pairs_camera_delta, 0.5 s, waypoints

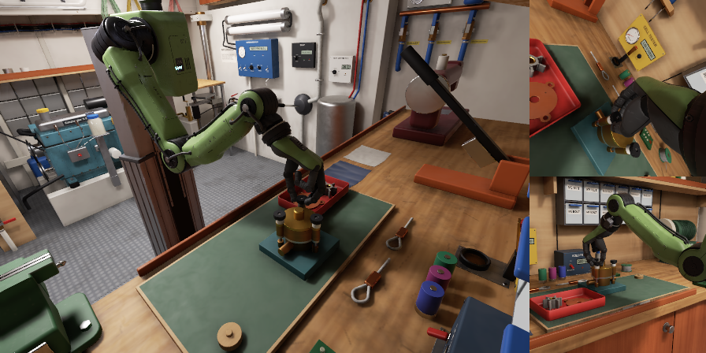R 85 46 579, -2 96 29, 93 12 -35, 16, tips 12 29 124, 23 60 125, 5 60 124, -10 40 60. Camera 1347, -6 -87 -48

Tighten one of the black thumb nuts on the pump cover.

position x=-2 y=+0 z=-2 rotation rx=+14.2 ry=+23.0 rz=+3.5 grip=-16 thumb thumb_x=+9 thumb_y=+35 thumb_z=-15 index index_x=-3 index_y=-16 index_z=-7 middle middle_x=+0 middle_y=-15 middle_z=-7 ring ring_x=+0 ring_y=+1 ring_z=-3
